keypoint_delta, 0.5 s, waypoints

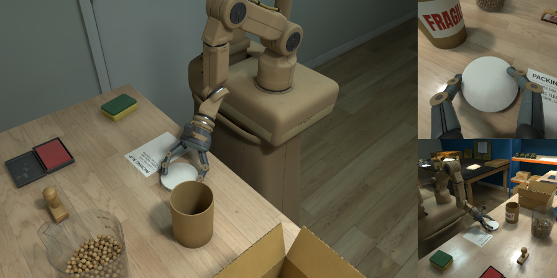R -66 611 552, -37 57 -73, -91 -8 40, 78, tips 0 -47 124, 10 38 125, -10 53 123. Camera 627, 0 66 75, 100 0 0

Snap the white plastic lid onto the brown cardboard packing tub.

R498468500488497505519501489t500516499i500495499m500477500
